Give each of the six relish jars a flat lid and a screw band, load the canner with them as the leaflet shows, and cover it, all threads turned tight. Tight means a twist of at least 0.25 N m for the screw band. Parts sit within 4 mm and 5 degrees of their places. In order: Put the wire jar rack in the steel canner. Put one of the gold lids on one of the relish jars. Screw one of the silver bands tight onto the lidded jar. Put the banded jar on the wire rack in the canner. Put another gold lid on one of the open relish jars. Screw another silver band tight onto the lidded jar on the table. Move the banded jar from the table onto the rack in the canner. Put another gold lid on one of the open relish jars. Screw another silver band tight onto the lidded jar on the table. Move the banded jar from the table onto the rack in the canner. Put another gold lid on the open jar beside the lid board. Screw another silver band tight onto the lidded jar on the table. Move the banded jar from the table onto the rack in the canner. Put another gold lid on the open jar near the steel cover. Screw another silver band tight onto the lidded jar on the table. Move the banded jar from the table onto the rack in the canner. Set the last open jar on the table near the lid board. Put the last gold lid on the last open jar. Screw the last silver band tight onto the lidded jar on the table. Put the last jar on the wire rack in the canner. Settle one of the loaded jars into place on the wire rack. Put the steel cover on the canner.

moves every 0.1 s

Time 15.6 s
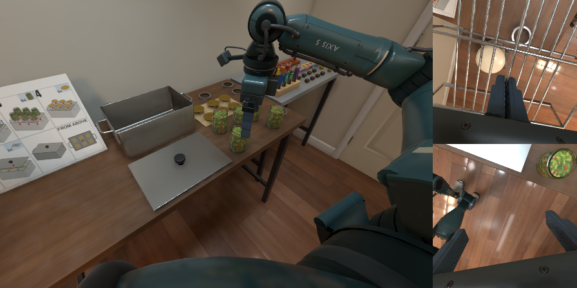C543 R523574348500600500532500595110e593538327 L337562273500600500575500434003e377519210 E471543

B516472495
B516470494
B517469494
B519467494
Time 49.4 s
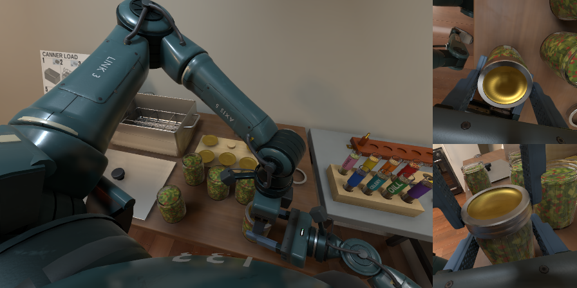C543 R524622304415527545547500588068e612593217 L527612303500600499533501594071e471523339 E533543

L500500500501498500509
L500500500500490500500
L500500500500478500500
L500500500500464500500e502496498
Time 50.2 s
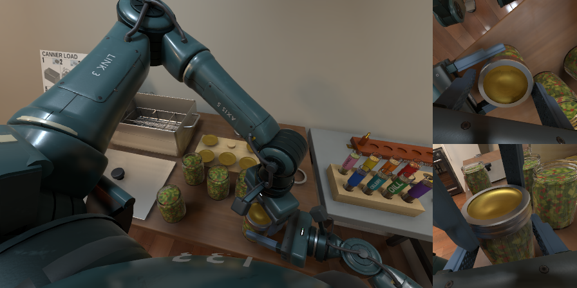C543 R524621304415527545547500588068e612593217 L527612303500600500447500585080e472521339 E533543

L500500500500447500500
L500501500499447500500e501497499
L500500500499447499500
L499500500500446499500
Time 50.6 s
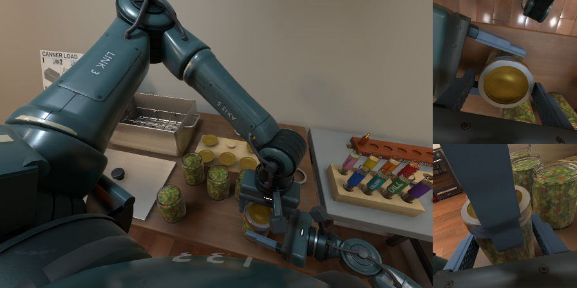C543 R524621304415527545547500588068e612593217 L528612303500600500403500522080e472520338 E533543

L499500500500446500500e502496498
L500500500500447500500
L500500501500449500500
L499500500500458500500
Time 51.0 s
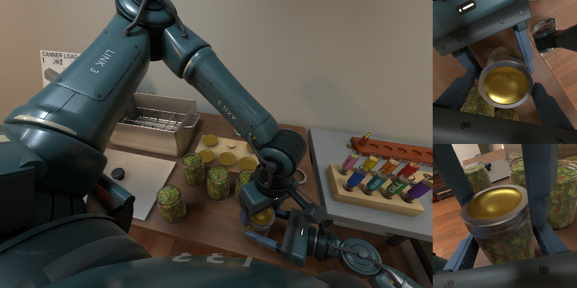C543 R524621304415527545547500588068e612593217 L527612303500600500415500447080e473519338 E533543

L500500500500470499494e500497499
L500500500500484499500
L500500500500495500500
L500500500500500500494
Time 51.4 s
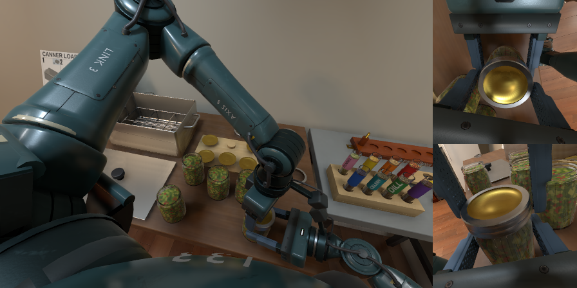C543 R524621304415527545547500588068e612593217 L527612303500600500434500425074e473519338 E533543

hold
L500500500500500500494
L500500500500502500500
L500500500500512500494
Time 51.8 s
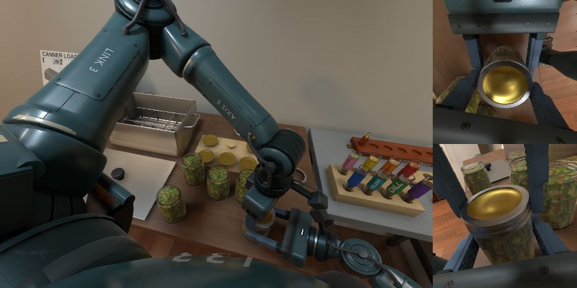C543 R524621304415527545547500588068e612593217 L527612303500600500431500427071e473519338 E533543

L500500500500525500500
L501500500500539500500e500501500
L501501500500550500500
L501501500500555500500
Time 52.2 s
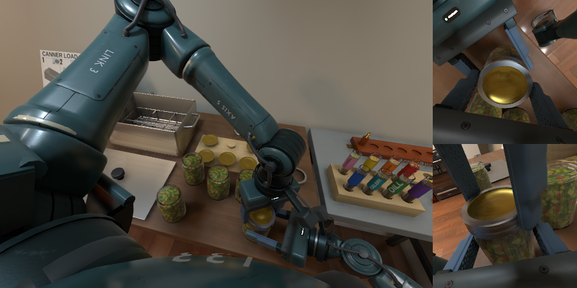C543 R524621304415526545547500588068e612593217 L527612303500600500402500481071e473519338 E533543

L501501500500556500500e500503501
L501501500501556501500
L501501500501556501500
L500501499500556500500
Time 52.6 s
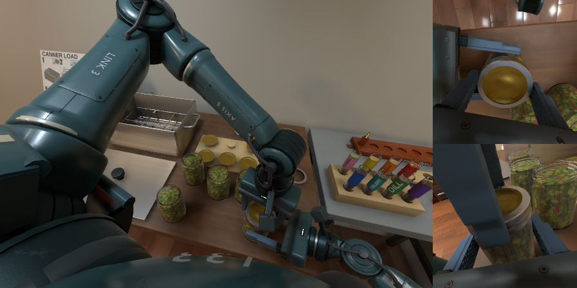C543 R524621304415526546547500588068e612593217 L527612303500600500420500560071e472521339 E533543

L500501499500557500500e500502501
L500501499501557501500
L500500499501555501500
L500501500500545501500
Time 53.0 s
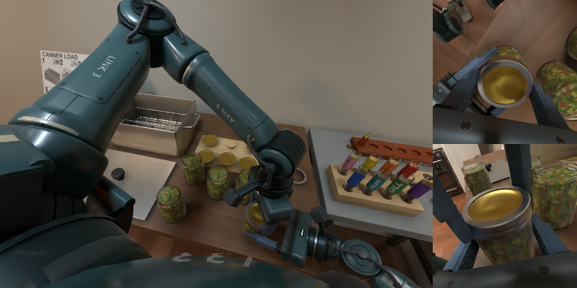C543 R524622304415526546547499588068e612593217 L527613303500600500488500599071e472523339 E533543

L500501500500533500500
L500500499501519500500
hold
hold
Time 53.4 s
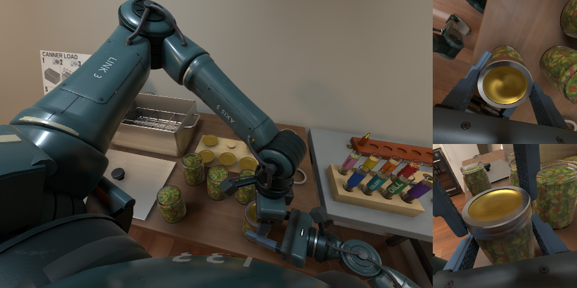C543 R524622304415526546548500588068e612593217 L527613303500600500510500600070e472523339 E533543

L500500499500508500500e501497499
L500500499500515500500
L500500499500512500500
hold
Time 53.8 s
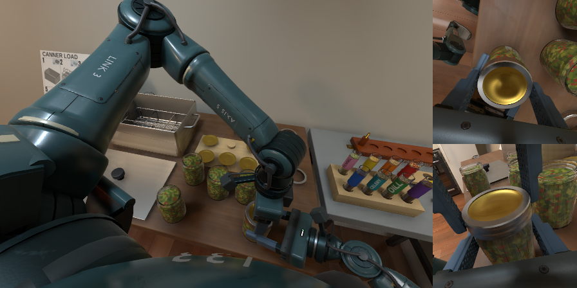C543 R525621304416526547549500587068e612593217 L527613303500600500522500598071e472523339 E533543

hold
R499500500499498500519 L500500499500503500490
hold
hold
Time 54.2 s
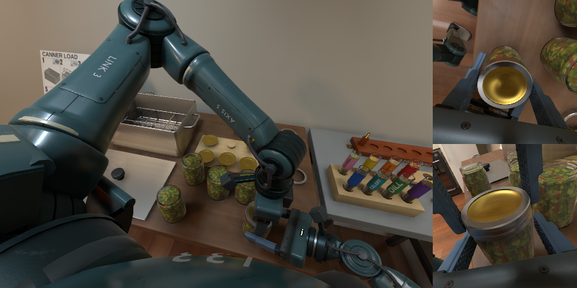C543 R524622304415527546548500588083e612593217 L527613302500600500524500597070e472523339 E533543

hold
hold
hold
L500499500
L500494500
